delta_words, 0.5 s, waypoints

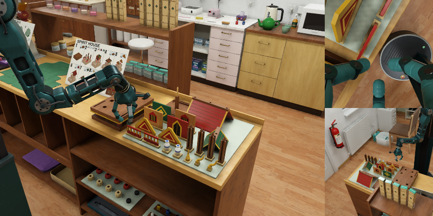R -145 655 1042, 0 100 0, -57 0 -82, 31, tips 0 -23 152, 21 12 153, -21 12 153. Base. Camera 1627, 1 50 87, 100 -2 0

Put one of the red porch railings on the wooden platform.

R right 17 down 58 away 22 tipaway 0 close 1t500500500i500500499m500500499
